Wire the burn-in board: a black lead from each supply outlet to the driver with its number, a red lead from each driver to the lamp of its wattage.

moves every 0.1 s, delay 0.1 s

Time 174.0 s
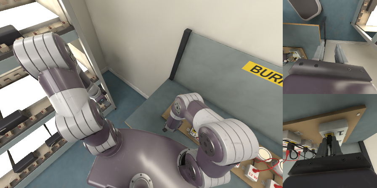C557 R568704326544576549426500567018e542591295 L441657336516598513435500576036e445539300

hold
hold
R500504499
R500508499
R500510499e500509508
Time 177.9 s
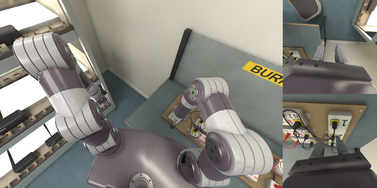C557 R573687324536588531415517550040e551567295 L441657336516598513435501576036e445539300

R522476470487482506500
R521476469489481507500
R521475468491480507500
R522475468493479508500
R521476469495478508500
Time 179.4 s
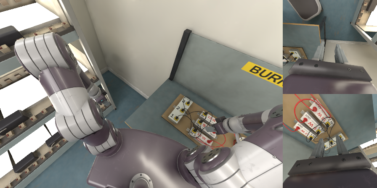C557 R598659293493598520406500466040e571544261 L441658336516598513435500576036e445539301

hold
hold
hold
hold
hold
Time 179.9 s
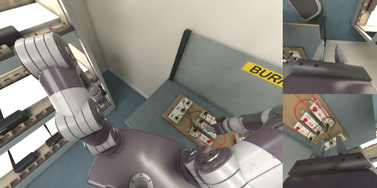C557 R598659293493598520406500466040e570544261 L441658336516598513435500576036e445539301

hold
hold
hold
hold
hold
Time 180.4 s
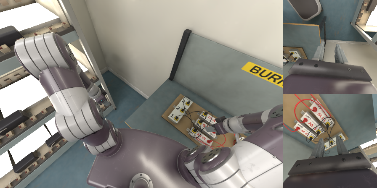C557 R598659293493598520406500466040e570544261 L441658336516598513435500576036e445539301

done
